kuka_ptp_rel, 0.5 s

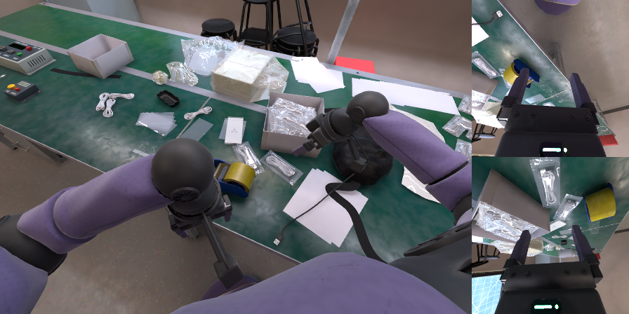R joints 1 60 0 103 66 -70 -14, 350 -319 916, 38 18 -91, -42 91 0, 68. L joints 59 13 -73 124 65 -114 101, 226 -18 970, 0 0 -100, 0 100 0, 68. Torso joints 414. Camera 103 -29 1326, 54 -21 -82, -36 -93 0

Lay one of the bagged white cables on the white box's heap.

R: PTP_REL {A1 -1.31, A2 1.88, A3 0.91, A4 1.50, A5 1.17, A6 1.43, A7 1.04}
L: PTP_REL {A1 1.65, A2 -0.04, A3 -0.69, A4 1.13, A5 0.72, A6 0.14, A7 1.64}
SET_torso({t1 -44.8})
